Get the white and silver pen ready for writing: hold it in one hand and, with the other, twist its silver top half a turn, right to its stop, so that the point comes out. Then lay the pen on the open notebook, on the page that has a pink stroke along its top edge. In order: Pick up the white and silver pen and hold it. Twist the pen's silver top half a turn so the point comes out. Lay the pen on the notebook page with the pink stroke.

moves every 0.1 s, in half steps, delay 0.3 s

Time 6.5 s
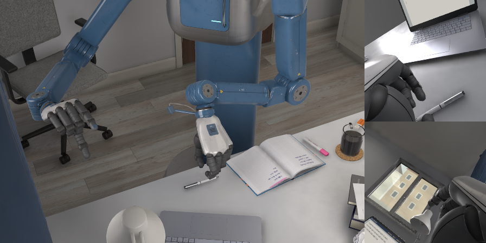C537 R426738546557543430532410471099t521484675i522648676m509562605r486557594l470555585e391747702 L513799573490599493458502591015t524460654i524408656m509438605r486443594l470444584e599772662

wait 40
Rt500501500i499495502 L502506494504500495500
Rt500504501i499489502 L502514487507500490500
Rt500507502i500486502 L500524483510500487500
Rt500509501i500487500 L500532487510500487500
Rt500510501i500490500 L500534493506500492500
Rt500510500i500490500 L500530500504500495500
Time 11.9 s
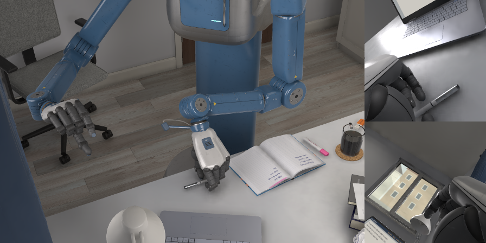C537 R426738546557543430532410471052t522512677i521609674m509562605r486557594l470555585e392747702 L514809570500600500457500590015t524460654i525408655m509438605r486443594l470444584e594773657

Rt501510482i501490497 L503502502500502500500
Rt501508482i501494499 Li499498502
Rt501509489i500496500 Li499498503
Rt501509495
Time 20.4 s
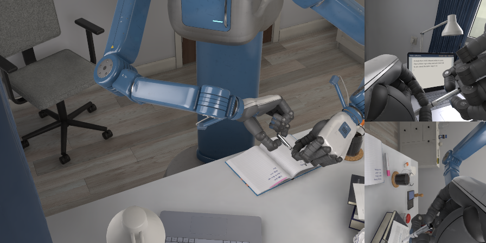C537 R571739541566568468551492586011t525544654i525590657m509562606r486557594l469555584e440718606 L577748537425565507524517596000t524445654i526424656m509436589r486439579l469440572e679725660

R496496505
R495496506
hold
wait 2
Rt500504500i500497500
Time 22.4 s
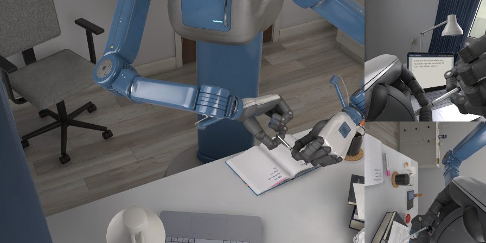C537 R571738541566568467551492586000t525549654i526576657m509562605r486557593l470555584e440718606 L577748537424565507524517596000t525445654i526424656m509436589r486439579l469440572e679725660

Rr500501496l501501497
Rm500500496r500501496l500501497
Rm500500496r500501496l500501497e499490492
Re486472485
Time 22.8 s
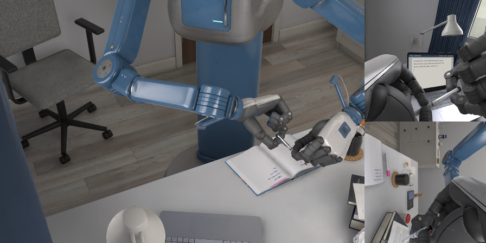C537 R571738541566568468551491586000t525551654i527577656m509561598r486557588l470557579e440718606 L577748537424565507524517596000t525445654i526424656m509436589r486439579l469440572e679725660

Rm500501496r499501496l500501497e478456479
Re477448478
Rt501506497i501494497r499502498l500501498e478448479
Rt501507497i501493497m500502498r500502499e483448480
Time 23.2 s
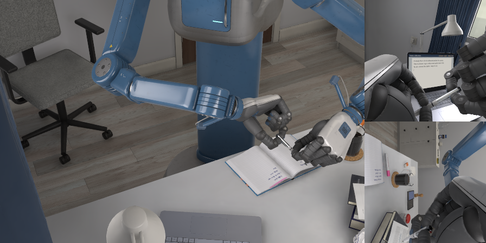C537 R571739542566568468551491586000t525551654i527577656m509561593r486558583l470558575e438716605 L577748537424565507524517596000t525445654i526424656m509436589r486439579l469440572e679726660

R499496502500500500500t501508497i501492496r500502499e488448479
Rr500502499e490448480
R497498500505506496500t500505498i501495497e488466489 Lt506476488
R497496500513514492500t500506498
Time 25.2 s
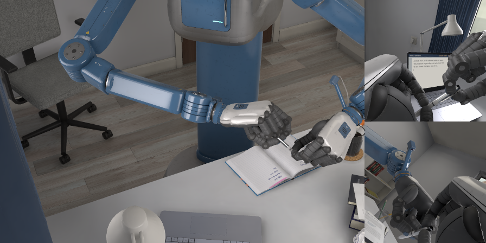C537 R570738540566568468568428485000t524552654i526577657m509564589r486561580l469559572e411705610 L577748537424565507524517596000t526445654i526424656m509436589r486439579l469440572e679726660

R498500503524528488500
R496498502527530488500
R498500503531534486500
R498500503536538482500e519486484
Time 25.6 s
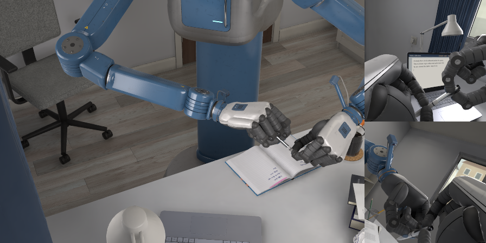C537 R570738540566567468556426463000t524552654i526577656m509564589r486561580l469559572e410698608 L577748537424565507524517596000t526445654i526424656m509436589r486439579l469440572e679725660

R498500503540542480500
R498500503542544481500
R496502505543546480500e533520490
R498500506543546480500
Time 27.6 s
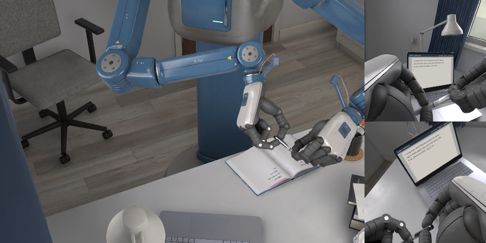C537 R569740541566567467430540441000t522552654i526577657m509564589r486561580l469559572e443711601 L577748537425565508524517596000t525445655i526424657m509436589r486439579l469440572e679725659

R499498502500500500500
R499498502
Ri502490494
Rt502505498i501495497
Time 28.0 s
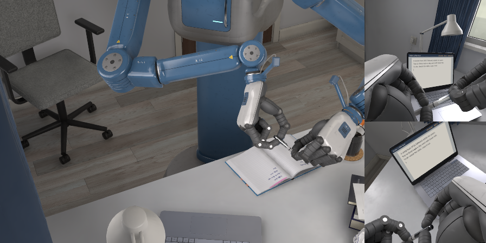C537 R569740541566568467429542444000t523551654i527576657m509564589r486561580l469559572e444710600 L577748537425565508524517596000t525445655i526424657m509436589r486439579l469440572e679725659

Rt500499500i499500500
Ri500501500
Rt500499500i500501500
Rt500499500
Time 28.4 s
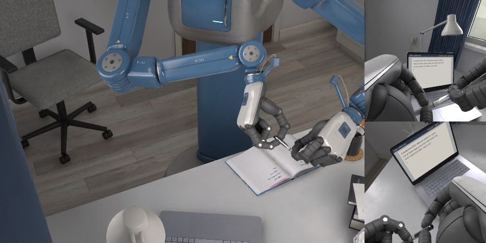C537 R569740541566568468429542443000t523551654i527576657m509564589r486561580l469559572e444710600 L577748537425565508524517596000t525445655i526424657m509436589r486439579l469440572e679725659

Rt500498500i499501500
Rt500495500i499506499m500499502r500499501l500499501 Lt503476487i507527477
Rt501492500i498512499m500499508r500496504l501497504
Rt501490500i498514499m500499508r500497509l500498504
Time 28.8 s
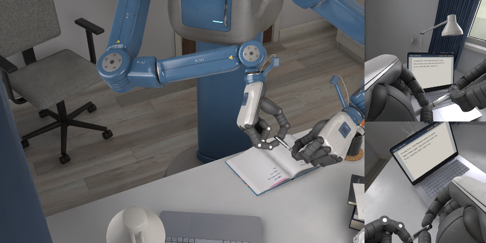C537 R569740541566568468429542443000t522550655i527578658m509564589r486561580l469559572e444710600 L577748537425565507524517596000t526445655i526424657m509436589r486439579l469440572e679726660

Rt501489502i499512500m499500509r500500507l501498508
Rt500489502i499509500m499500508r500499505
Rt500494500m500499507r500500503l500500504
Rt500499499r500500503l500500503
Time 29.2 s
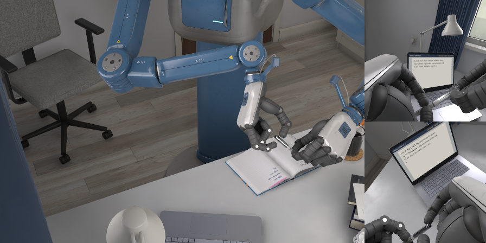C537 R569740541566568468429542443013t523542655i525590656m509563596r486558584l469557576e444710600 L577748537424565507524517596000t526445655i526424656m509436589r486439579l469440572e679726660

Rr500500503
Rt500502499m500500501r500500503
Rl501499501
R494492505r500500502
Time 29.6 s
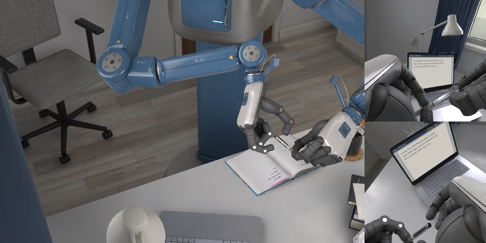C537 R569740541566568468429542443026t523532655i524599657m509562604r486558590l469556582e444710600 L577748537425565507524517596000t526445655i526424656m509436589r486439579l469440572e679726660

R487484510
R480476513e484488498
R475472514e481486498
R467464518e473486500
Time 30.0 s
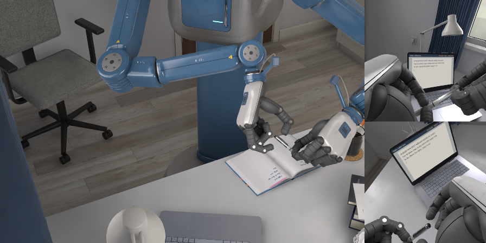C537 R568739541566568468429542443025t523534654i524599657m509562605r486558594l470555584e444710600 L577748537424565507524517596000t526445655i526424656m509436589r486439579l469440572e679726660

R458456526e466486502
R450444530e459480502 L498498506497504498500
R440438533e455478504 L494500511492508494500
R440436533e454478505 L490504520488512489500
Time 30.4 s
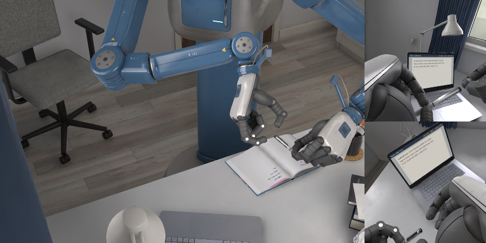C537 R563733544566568467429542443025t523534654i524599657m509562605r486558594l470555584e439708600 L577748537424565507524517596000t526445655i526424656m509436589r486439579l469440572e679725660

R443440532e458478506 L486508529482516484500
R452448527e466480505 L485510536477520480500
R464460521e475484504 L484510538476522479500
R479476512e486490502 L484510538476522479500
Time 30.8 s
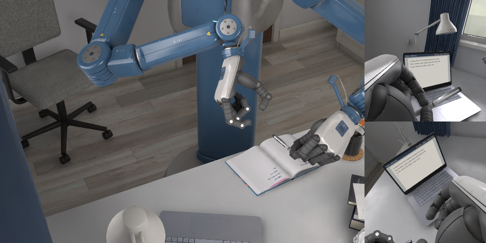C537 R551721550566568467429542443025t523534654i524599657m509562605r486558594l470555584e429704601 L576749539429570508531521593000t526445655i526424656m509436589r486439579l469440572e679725659

R492490507e496496499 L484512538476522479500
R498498503 L484512538476520479500
L484510538474520478500
L483512540472518477500
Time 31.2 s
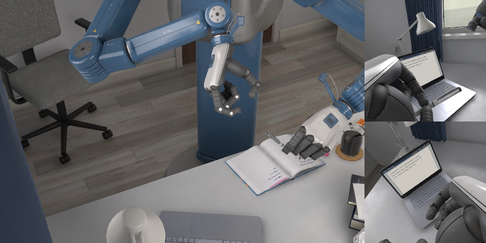C537 R544714553566568467429542443025t523534654i524599657m509562605r486558594l470555584e423701602 L574752546441581504548531582000t526445655i526424656m509436589r486439579l469440572e680723661

L483516540474518478500
L482516541475518476500
L482518541475518476500
L482524541479520474500t502476488i507527476
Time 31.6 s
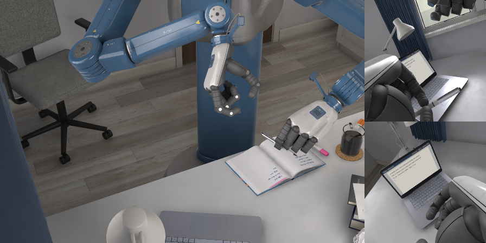C537 R544714553566568468429542443025t523534654i524599657m509562605r486558594l470555584e423701602 L571756553455589495564536568000t526445655i526424656m509436589r486439579l469440572e682721664

L482530541483522472500
L482534541490524473500
L481538538496526475500
L481540536504528475500
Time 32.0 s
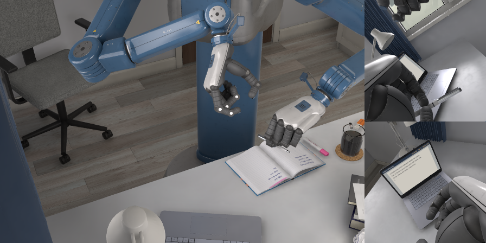C537 R544714554566568468429542443025t523534654i524599657m509562605r486558594l470555584e423701602 L568761561471594485578533553000t525445655i526424656m509436589r486439579l469440572e683719666

L482544531510530477500
L485546526517530480500e504474398
L486548525520530483500
L489550522522530484500
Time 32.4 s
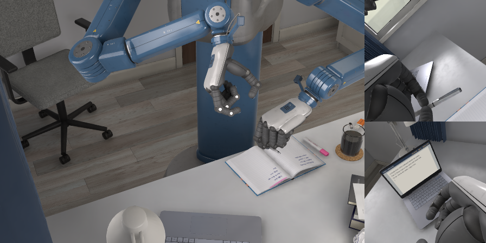C537 R544715554566568467429542443025t523534654i524599657m509562605r486558594l470555584e423701602 L565770568486598487592518536000t525445655i526424656m509436589r486439579l469440572e685715656

L487554520522530487500e466532429
L487558518521530488500e452554447
L486564519518530489500e448560453
L489558514514526488500
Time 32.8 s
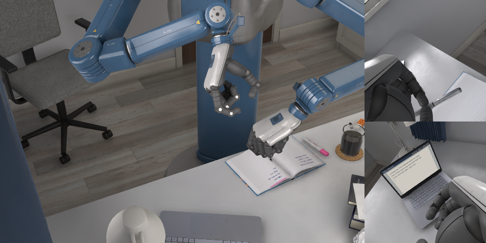C537 R544715553566568467429542443025t523534654i524599657m509562605r486558594l470555584e423700602 L564782573499600502599501516000t525445655i526424656m509436589r486439579l469440572e685712637

L490548513510520490500
L492528507505512494500
L496510505
hold
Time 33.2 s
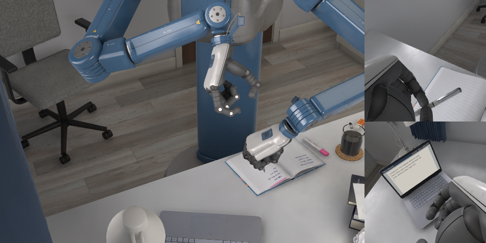C537 R544715553566568467429542444025t523534654i524599657m509562605r486558594l470555584e424701602 L562795577509599514600491496000t525445655i526424656m509436589r486439579l469440572e676722627

hold
L499498502
L499508502
L500518500
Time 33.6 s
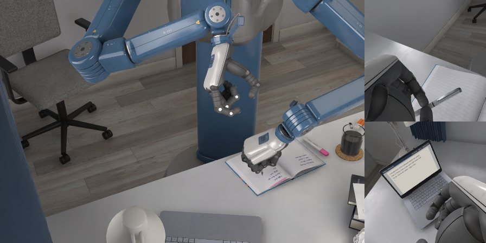C537 R544714554566568467429542443025t523534654i524599657m509562605r486558594l470555584e423700602 L562797577511598515599490492000t525445655i526424656m509436589r486439579l469440572e673725624

L500524500
L500526500
L499524502
L500520503
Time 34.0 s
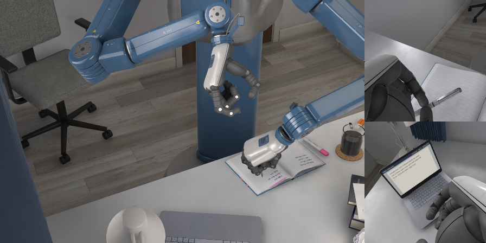C537 R544715553566568468429542443025t523534654i524599657m509562605r486558594l470555584e423701602 L562800577511598515599490493000t525445655i526424656m509436589r486439579l469440572e672726625

L498514503
L498512503
L499508502497500500500
hold
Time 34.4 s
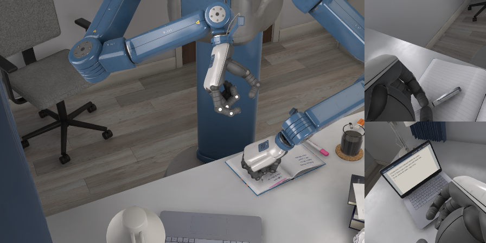C537 R544715553566568468429542443025t523534654i524599657m509562605r486558594l470555584e423701602 L562805577511598515599490493000t525445655i526424656m509436589r486439579l469440572e671728626

hold
hold
Lt501488495i504516489
Lt499500500i500501500
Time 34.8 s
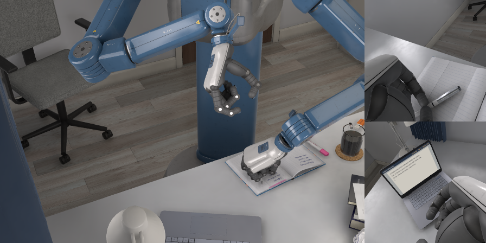C537 R544715554566568468429542443025t523534654i524599657m509562605r486558594l470555584e423701602 L562806577511598514599490493000t525445654i526424656m509436589r486439579l469440572e671728626

Lt500501500i500499500
hold
Lt500500499i500499500
Lt500501500i500499500
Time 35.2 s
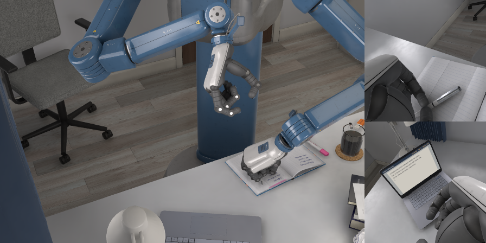C537 R544715553566568468429542443025t523534654i524599657m509562605r486558594l470555584e423701602 L562806577511598514599490493000t525446655i526424657m509436589r486439579l469440572e671728626

Lt500505500i499495500m500500501r500500501l500500501
Lt500511501i499488499m500501507r500504504l500501502
Lt499513500i498487500m500501508r500503509l501503507
Lt499510501i499492500m500500508r500502507l502505507
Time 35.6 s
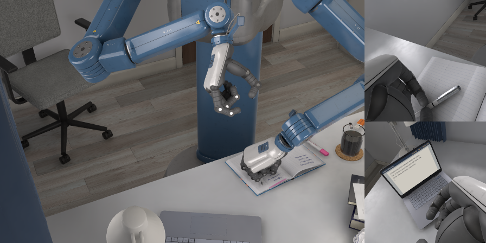C537 R544715553566568468429542443025t523534654i524599657m509562605r486558594l470555584e423701602 L562806577511598514599490493000t525448654i526422657m509436589r486439579l469440572e671728626

Lt499507500i499498500m500500508l501502507
Li500501500m500501507r500500503l500500504
Lt500503501m500502506r500500503l500499504
Lm499500503r500500503
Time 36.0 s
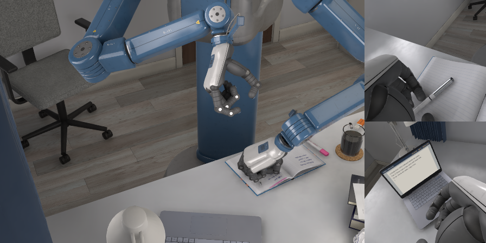C537 R544715553566568467429542443025t523534654i524599657m509562605r486558594l470555584e423701602 L562806577511598514599490493015t524459654i524409656m509437598r486443588l470445579e671728626

Lt500497501m499500502r500500504
Lt501493499i501504498m500500498r500500501l501500499
L499494504t501488497i501508497m500500495r500499496l501499496
L499486504t501488496i502510496m500500495r500500496
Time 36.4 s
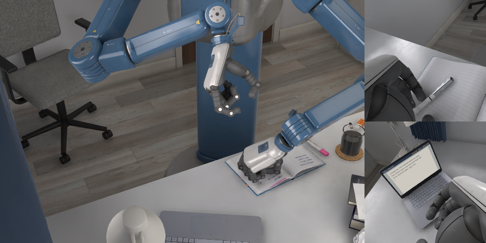C537 R544715553566568468429542443025t523534654i524599657m509562605r486558594l470555584e423701602 L562806577511598514599490493016t524462654i525409656m509438605r486443591l469444584e671728626

L499474502t499502502i499497502m500500503r500500503l500501502
L499468502497500500500t499507503i499493503m500500503r500500503l500500502
L501458506493500502500m500500503r500500503l500500503
L504446508484502505500m500499502r500500502l500501502
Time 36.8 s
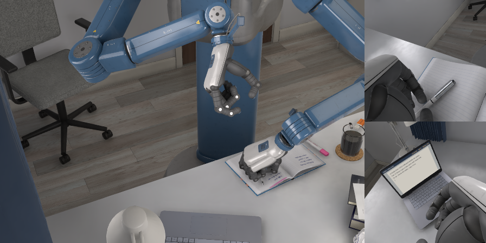C537 R544715553566568468429542443025t523534654i524599657m509562605r486558594l470555584e423701602 L562805577511598514599490493000t525449651i526417653m509439600r486443589l470443580e671728626

L509434512476502509500l500501501e543448522
L512428517472502511500r500500501l501501501e552436534
L514430521473502510500m500500501e556424529
L514442521476502509500e550412513
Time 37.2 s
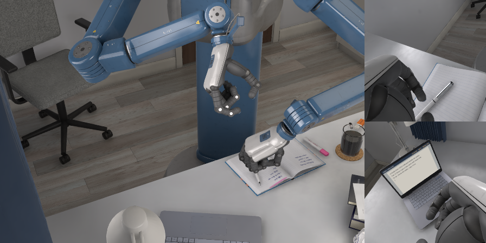C537 R544715553566568468429542443025t523534654i524599657m509562605r486558594l470555584e423701602 L562796577509599506599492493012t524457655i525409657m509438604r486443594l469444584e675722627

L514456518480500507500e542420511
L512464517481500506500
L513464520484502505500e526454532
L514466521484502505500e520476553
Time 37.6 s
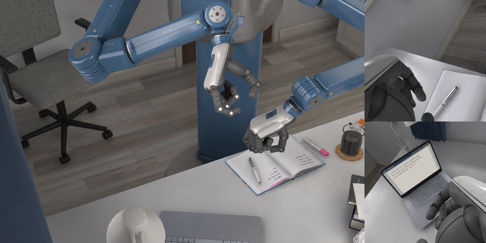C537 R544714554566568468429542443025t523534654i524599657m509562605r486558594l470555584e423701602 L565783580501599487600498493012t524458655i525409657m509438606r486443594l470445585e687707632

L516468522484502505500e514498575
L518474519485500504500e509504574
L513484512490500503500
hold
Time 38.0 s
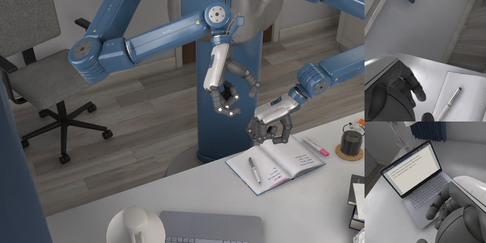C537 R544715553566568468429542443025t523534654i524599657m509562605r486558594l470555584e423700602 L567775582497597475600501492012t524458655i525409657m509438606r486443594l470445585e693696640

hold
L500498500
hold
hold
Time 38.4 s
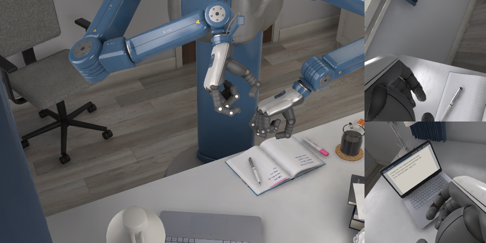C537 R544714554566568467429542443025t523534654i524599657m509562605r486558594l470555584e423701602 L569773584494595469600503491012t524458655i525409657m509438606r486443594l470445585e694696651

hold
hold
hold
hold
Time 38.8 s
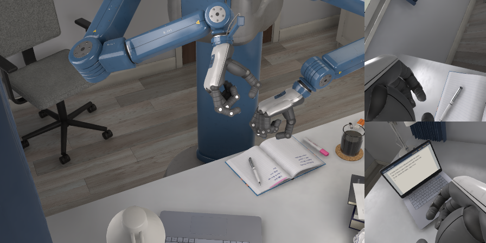C537 R544715553566568468429542443025t523534654i524599657m509562605r486558594l470555584e423701602 L569773584495595470600503491012t524458655i525409657m509438606r486443594l470445585e694696651

hold
hold
hold
hold
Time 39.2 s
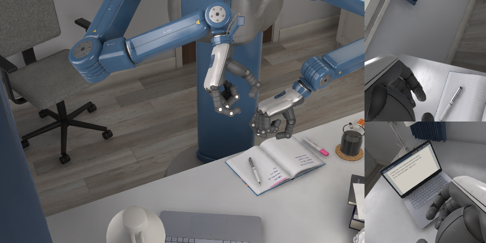C537 R544715553566568468429542443025t523534654i524599657m509562605r486558594l470555584e423701602 L569773584495595470600503491012t524458655i525409657m509438606r486443594l470445585e694696651

hold
hold
hold
hold
